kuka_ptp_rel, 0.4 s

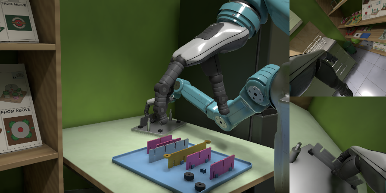R joints -12 49 87 65 48 -64 -19, 181 -861 30, 11 -15 -98, 53 -83 19, 7, tips 16 37 123, 21 58 124, 4 59 125. L joints 115 8 -60 94 61 -115 72, 542 6 294, 0 0 -100, -100 0 0, 96, tips 15 12 123, 21 -106 124, 4 -106 125. Torso joints 148. Base. Camera 809 391 400, -42 -89 -18, -91 42 3

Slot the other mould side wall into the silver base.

R: PTP_REL {A1 -1.26, A2 1.26, A3 1.74, A4 1.29, A5 -0.07, A6 -2.45, A7 1.29}
R: GRIP(12.2)
R: SET_thumb({thumb_x -0.2, thumb_y -3.3, thumb_z 1.0})
R: SET_index({index_x 0.0, index_y 1.8, index_z 1.0})
R: SET_middle({middle_x 0.0, middle_y 1.3, middle_z 0.0})
L: PTP_REL {A1 -0.02, A2 0.04, A3 0.01, A4 0.05, A5 0.01, A6 -0.01, A7 0.01}
